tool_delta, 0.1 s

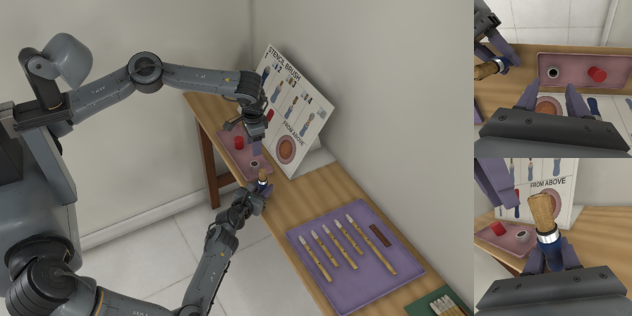R 28 1122 926, 52 26 82, 84 0 -53, 33. L -1 1044 1037, 0 100 -1, -29 1 96, 51. Base. Camera 1160, -4 73 69, 100 6 0

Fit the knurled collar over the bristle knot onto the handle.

R499500500500500500467 L501502543500500500500 B500500500
